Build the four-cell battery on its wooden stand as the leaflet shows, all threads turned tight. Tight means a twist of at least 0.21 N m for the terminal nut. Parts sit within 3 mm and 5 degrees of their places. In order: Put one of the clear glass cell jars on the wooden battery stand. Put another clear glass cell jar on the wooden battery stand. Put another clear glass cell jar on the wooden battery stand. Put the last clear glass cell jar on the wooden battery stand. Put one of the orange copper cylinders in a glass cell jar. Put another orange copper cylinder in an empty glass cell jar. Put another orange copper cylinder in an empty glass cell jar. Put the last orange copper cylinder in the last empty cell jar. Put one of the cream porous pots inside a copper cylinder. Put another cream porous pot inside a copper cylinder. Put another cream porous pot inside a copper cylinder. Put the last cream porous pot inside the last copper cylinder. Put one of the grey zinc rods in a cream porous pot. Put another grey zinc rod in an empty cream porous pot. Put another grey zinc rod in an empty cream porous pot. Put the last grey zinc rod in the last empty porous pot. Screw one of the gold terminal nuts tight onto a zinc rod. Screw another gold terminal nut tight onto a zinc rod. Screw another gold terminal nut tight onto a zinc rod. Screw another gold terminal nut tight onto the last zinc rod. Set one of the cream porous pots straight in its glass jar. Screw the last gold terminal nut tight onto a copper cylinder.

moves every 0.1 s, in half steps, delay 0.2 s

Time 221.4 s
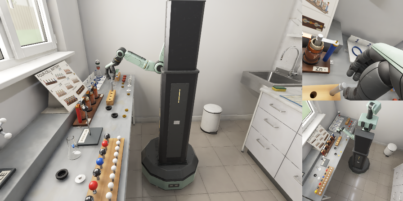C526 R411612599501600500406501535027t520533649i530579650m508579650r487548579e522583584

R499498501500438500500
R499500501500436500500
R500498503497436500500
R501500501499438499500
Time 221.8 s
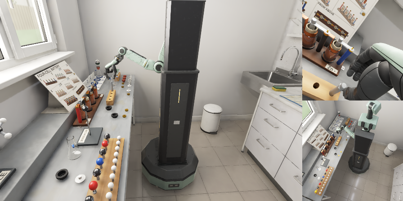C526 R411611600501600501401501487027t520533649i530579650m508579650r487548579e519582589

R501500501500438500500
R500498500500438500500
R500498503499442499500
R500498503499448499500
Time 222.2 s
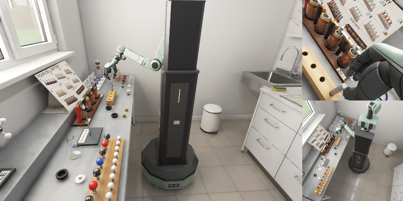C526 R412611600500600501418500443027t520533649i530579650m508579650r487548579e511578594

R500498500500460500500
R500498500500474500500
R500500500499486499500
hold
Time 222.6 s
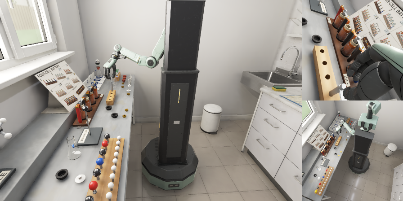C526 R411611600500600501440500420027t520533649i530579650m508579650r487548579e504574598

R500500500500498500500
hold
hold
R501506499501502499500
